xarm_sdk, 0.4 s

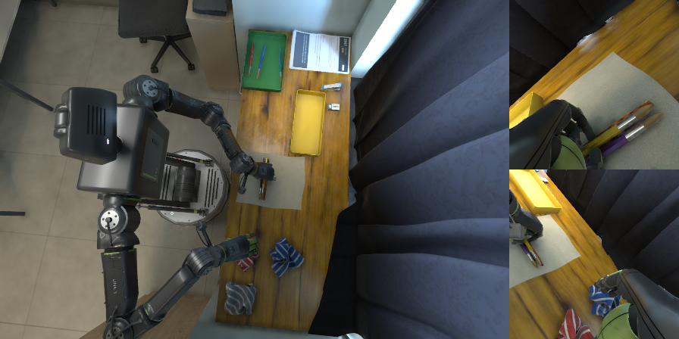R 410 -270 951, -1 0 -100, 94 34 -1, 96, tips 15 -12 123, 21 106 124, 4 106 125, -13 107 122, -28 104 102. L 495 4 758, 0 1 -100, -100 5 0, 3, tips 17 -34 106, 18 -59 107, 6 -45 64, -10 -41 57, -22 -41 52. Base. Camera 467 -190 1922, -2 20 -98, 100 8 0
right.set_servo_cartesian([410.0, -269.6, 951.1, -179.6, -0.2, 110.1])
right.set_gripper_position(850)
right.move_thumb(14.9, -12.0, 123.1)
right.move_index(21.1, 105.7, 124.2)
right.move_middle(3.9, 106.3, 125.3)
right.move_ring(-12.5, 106.7, 121.6)
right.move_little(-28.2, 104.4, 102.2)
left.set_servo_cartesian([494.8, 4.1, 757.7, 180.0, 0.4, -92.6])
left.set_gripper_position(28)
left.move_thumb(17.2, -33.5, 106.2)
left.move_index(18.4, -58.7, 107.5)
left.move_middle(6.2, -44.6, 64.4)
left.move_ring(-10.3, -41.5, 57.4)
left.move_little(-21.7, -41.0, 52.4)
base.move(0.0, 0.0, 0.0)

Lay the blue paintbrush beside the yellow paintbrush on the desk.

right.set_servo_cartesian([410.0, -269.6, 951.1, -179.6, -0.1, 110.1])
left.set_servo_cartesian([494.8, 4.1, 757.8, 180.0, 0.4, -92.6])
left.set_gripper_position(86)
left.move_thumb(17.3, -29.3, 107.2)
left.move_index(17.3, -63.3, 107.0)
left.move_middle(6.2, -44.1, 68.0)
left.move_ring(-10.3, -41.5, 60.0)
left.move_little(-21.3, -40.0, 54.4)
base.move(0.2, 0.0, 0.0)
